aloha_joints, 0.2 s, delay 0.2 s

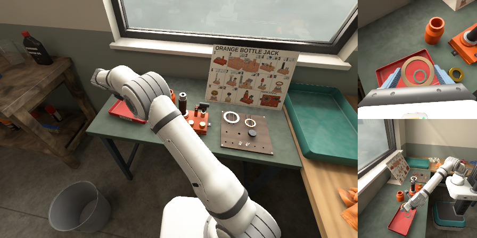R joints -48 55 61 -38 65 -80, 634 443 112, 46 -32 -83, -58 -82 0, 87. Torso joints 488. Base. Camera 1 155 684, 65 5 -75, 8 -100 0
[-0.830, 0.959, 1.066, -0.663, 1.130, -1.403, 0.79, 0.488, 0.000, 0.000, 0.000]

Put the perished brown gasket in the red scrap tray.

[-0.882, 1.246, 0.653, -0.614, 1.239, -1.464, 0.68, 0.488, 0.000, 0.000, 0.000]
